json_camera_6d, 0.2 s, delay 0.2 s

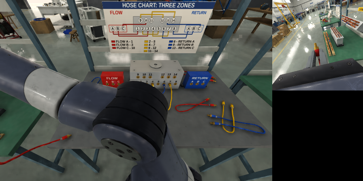R -526 -1 247, -93 32 17, -10 -68 72, 15. Base. Head 0 44. Camera 585, 0 -72 -69
{"arm": {"position": [-0.526, -0.001, 0.247], "rotation": [-0.349, -0.657, -0.668, -0.097, -0.683, 0.724], "gripper": 0.015}, "base": [0.000, 0.000, 0.000], "head": [-0.002, 0.762]}

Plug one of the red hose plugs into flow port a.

{"arm": {"position": [-0.526, -0.001, 0.247], "rotation": [-0.350, -0.657, -0.668, -0.098, -0.684, 0.723], "gripper": 0.000}, "base": [0.000, 0.000, 0.000], "head": [-0.004, 0.763]}
